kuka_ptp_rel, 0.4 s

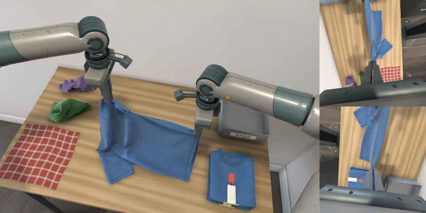R joints 110 34 -108 105 -75 80 -22, 582 -157 229, -1 0 -100, 100 -1 -1, 4. L joints 114 33 -102 98 111 -89 -27, 599 160 315, -1 0 -100, -100 1 1, 4. Torso joints 705. Base. Camera 143 -81 961, 58 8 -81, 17 -98 2

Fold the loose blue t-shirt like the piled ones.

R: PTP_REL {A1 -5.13, A2 -3.27, A3 -1.04, A4 -10.07, A5 -2.40, A6 -1.95, A7 -6.28}
R: GRIP(1.3)
L: PTP_REL {A1 -4.69, A2 -3.92, A3 -2.41, A4 -10.66, A5 -2.80, A6 2.69, A7 -7.08}
L: GRIP(1.8)
